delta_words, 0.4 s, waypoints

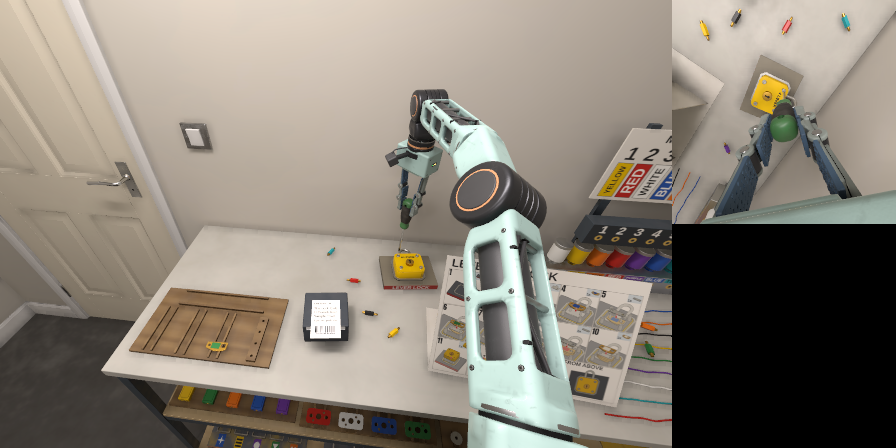R 204 504 698, 0 100 4, -66 -3 75, 31. Base. Camera 773, 0 63 77, 100 0 0

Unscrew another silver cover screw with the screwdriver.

R left 1 cw 51 tipleft 1 close 30 B500500500
